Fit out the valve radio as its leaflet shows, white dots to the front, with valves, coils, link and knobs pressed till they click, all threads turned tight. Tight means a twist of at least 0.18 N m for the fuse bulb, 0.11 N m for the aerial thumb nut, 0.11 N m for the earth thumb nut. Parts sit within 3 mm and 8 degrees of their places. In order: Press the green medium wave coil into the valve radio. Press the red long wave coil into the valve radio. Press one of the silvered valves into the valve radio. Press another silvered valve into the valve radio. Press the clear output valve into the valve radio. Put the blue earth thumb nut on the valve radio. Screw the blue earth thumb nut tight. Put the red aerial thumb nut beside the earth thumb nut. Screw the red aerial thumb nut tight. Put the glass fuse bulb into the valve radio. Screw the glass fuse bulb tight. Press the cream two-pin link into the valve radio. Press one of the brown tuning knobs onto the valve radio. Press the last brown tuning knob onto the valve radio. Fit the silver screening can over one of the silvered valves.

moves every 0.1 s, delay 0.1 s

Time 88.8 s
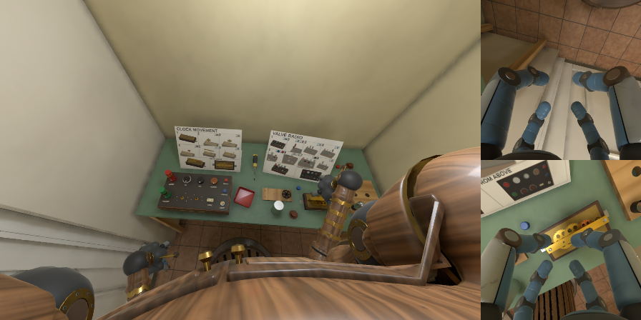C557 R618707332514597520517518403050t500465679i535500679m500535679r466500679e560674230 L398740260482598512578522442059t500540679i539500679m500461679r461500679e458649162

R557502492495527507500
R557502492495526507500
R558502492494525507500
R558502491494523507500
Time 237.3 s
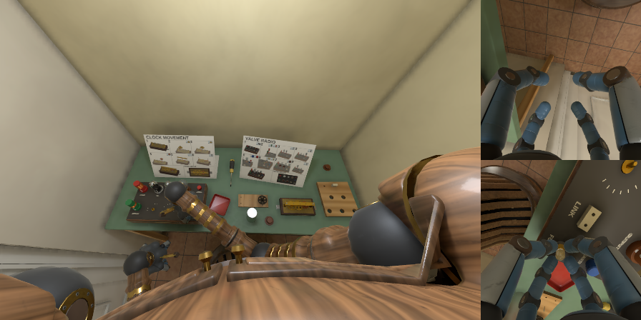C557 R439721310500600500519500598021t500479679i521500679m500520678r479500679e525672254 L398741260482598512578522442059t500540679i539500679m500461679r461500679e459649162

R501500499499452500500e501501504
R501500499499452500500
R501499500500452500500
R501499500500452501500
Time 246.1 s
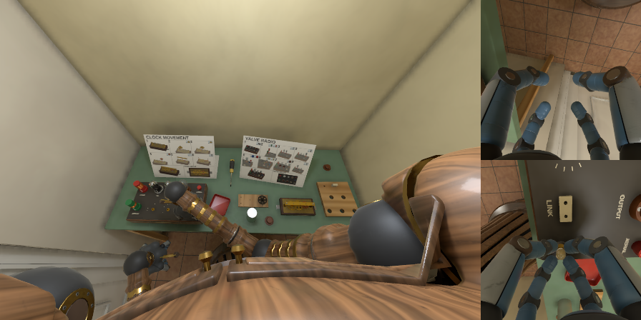C557 R439721310500600500568500573021t500479679i520501679m499520679r479499678e526672257 L398741260482598512578522442059t500540679i539500679m500461679r461500679e459649162

R501500499500452501500r500501500
R501499499500452501500
R502499499500459500500
R501499500500478500500
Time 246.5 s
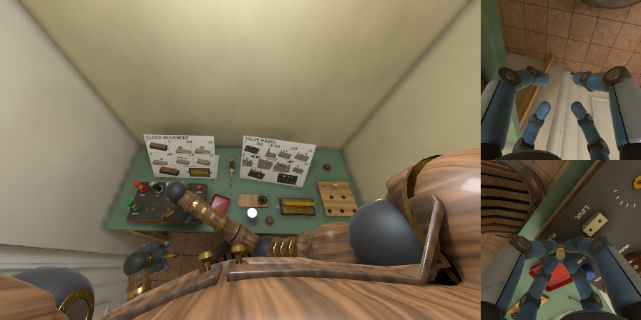C557 R439721310500600500502500600022t500479679i521500679m500521679r479500679e528673260 L398741260482598512578522442059t500540679i539500679m500461679r461500679e459649162

R501500500
hold
hold
Rt500505500i495500500m500495500r504500500
Rr505500500
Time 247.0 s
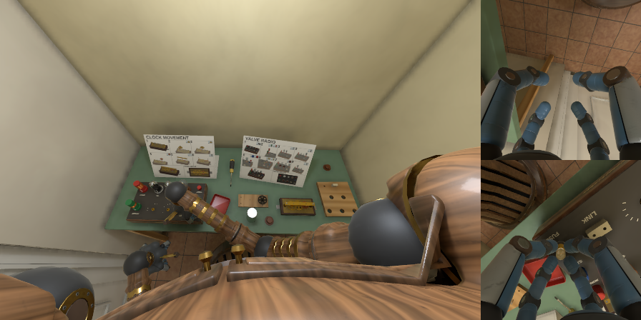C557 R440721310500600500490500600021t500479679i521500679m500521679r479500679e529673261 L398741260482598512578522442059t500540679i539500679m500461679r461500679e459649162

Rt500506500i495500500m500494500
Rt500506500i494500500m500494500r505500500
Rt500500499i499500500m500499500r505500500
Rt500508495i488500493m500488493r511500494
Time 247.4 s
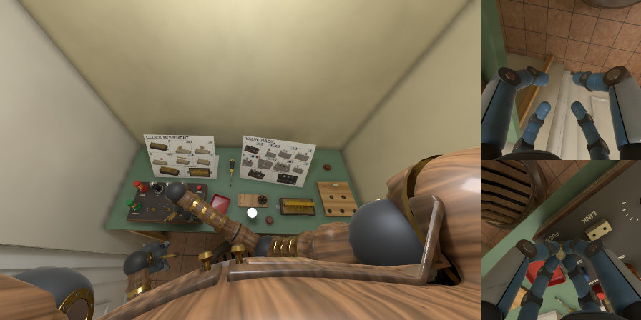C557 R440721310500600500490500600012t500484680i516500680m500516680r483500680e529673261 L398741260482598512578522442059t500540679i539500679m500461679r461500679e459649162

Rt500518488i475500483m500474482r524500483
Rt500526482i464500472m500463472r535500472
R501499500500506500500
R500499500500522500500i466500474r534500475
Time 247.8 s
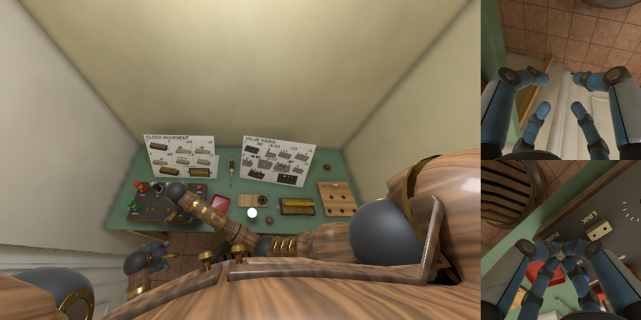C557 R440721310500600500492500600009t500486678i514500678m500514679r486500678e529673261 L398741260482598512578522442059t500540679i539500679m500461679r461500679e459649162

R500499500500534500500t500524484m500465474r533500475
R500498500500533500500r533498475e495499495
R499498501500528500500
R499498501500523500500i465505474m493465474r531495477
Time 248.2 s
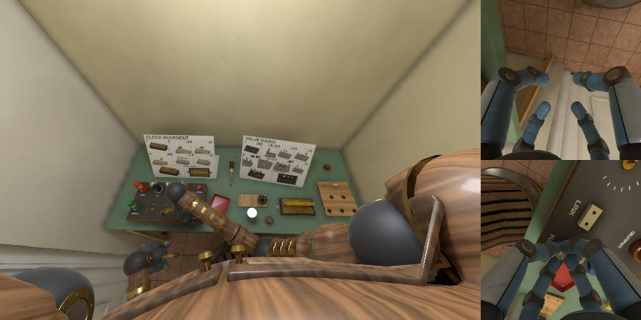C557 R440721310500600500535500594008t500486678i515496678m505514678r487504677e528672260 L398741260482598512578522442059t500540679i539500679m500461679r461500679e459649162

R500498501500520500500i465507474r531492476
R500498501501517501500
R500498500501514501500i466510475m490466474r531489476
R500498501500513500500
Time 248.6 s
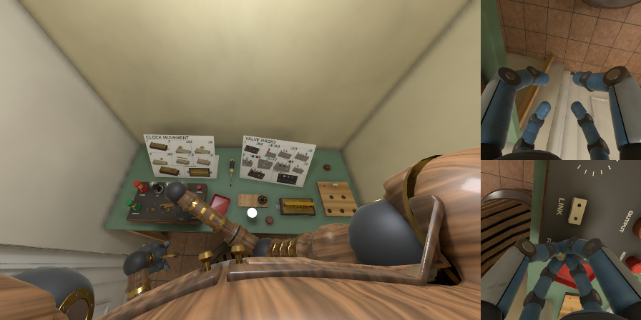C557 R440721310500600500559500581008t500486678i514494678m506513678r487506677e527672259 L398741260482598512578522442059t500540679i539500679m500461679r461500679e459649162

R500498501500512500500t501524484i466512474m488466474r531487476
R500498501500512501500
R500498501500512501500t501524484i467514475m486466474r531485476
R500498500500511500500t501524484i467515475r531483476
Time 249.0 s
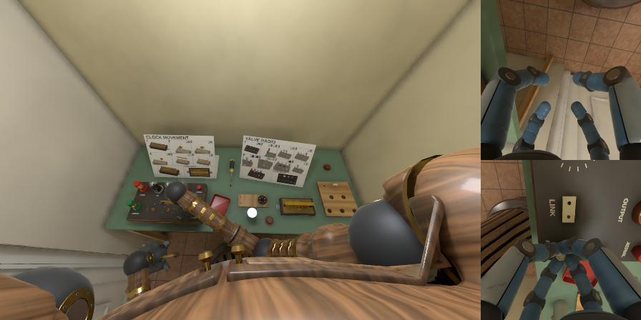C557 R440721310500600499573501569007t500486678i513494677m506513678r487507677e527672258 L398741260482598512578522442059t500540679i539500679m500461679r461500679e459649162

R501498500501510500500t501524484i468516476m485466474r532482475
R501498500501510500500t501524484i469517476r532481475
R501498500500510500500t502524483i469518476m484467474r532479474
R501498500500510500500t502524484i469519476m483467474r532478474
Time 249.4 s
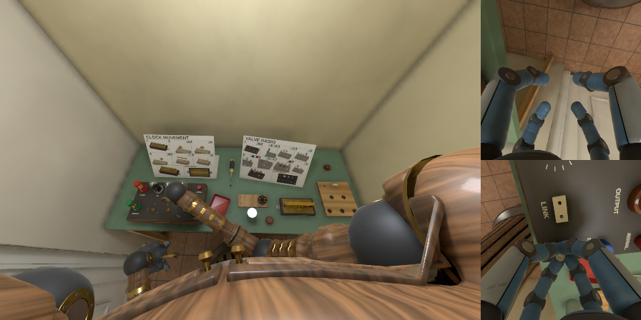C557 R440721310500600500582500557007t500486678i512494677m506513677r487507677e527672258 L398741260482598512578522442059t500540679i539500679m500461679r461500679e459649162

R501498500500509500500t502524484r532477474
R501498500500508500500t502524484i470520476m482468475r532476474
R501498499500508500500t502524484i470521476m481468475
R501498499501508500500t502524484i470522477m480468475
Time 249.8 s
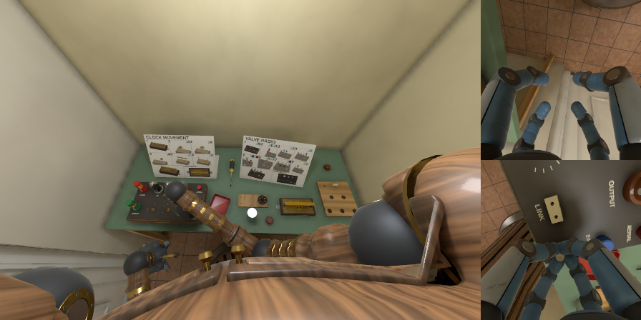C557 R440721310500600499588500547006t500486678i512494677m506512677r487508677e526672258 L398741260482598512578522442059t500540679i539500679m500461679r461500679e459649162

R501498499501507500500t502524484
Rt503525483i470522476m479468474
R501498499t503525483i471522477m478468475
Rt503525483m478468474r533475473
